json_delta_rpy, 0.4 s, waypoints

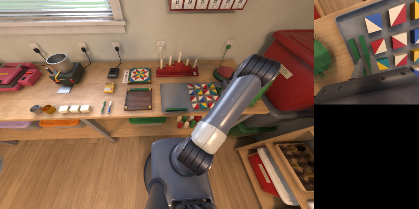R 499 -390 49, 0 0 -100, 1 100 0, 22. Base. Camera 11 149 687, 54 -2 -84, -5 -100 0

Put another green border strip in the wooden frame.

{"arm": {"position": {"x": 0.9, "y": 2.5, "z": -0.8}}}
